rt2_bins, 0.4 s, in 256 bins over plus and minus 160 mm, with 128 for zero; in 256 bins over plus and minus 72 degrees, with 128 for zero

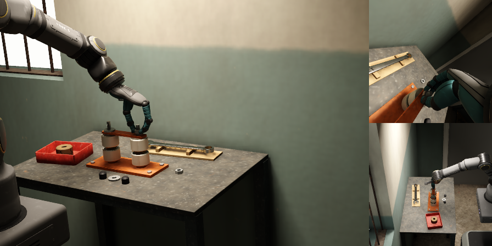R 504 -43 906, 0 1 -100, 14 -99 -1, 10, tips 14 27 104, 20 49 105, 5 51 105. Base. Camera -609 -860 1319, 82 50 -28, 51 -86 -6

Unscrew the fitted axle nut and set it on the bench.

0 127 128 127 128 128 202 255 128 128 128 128 128 128 128 128 128 128 128 128
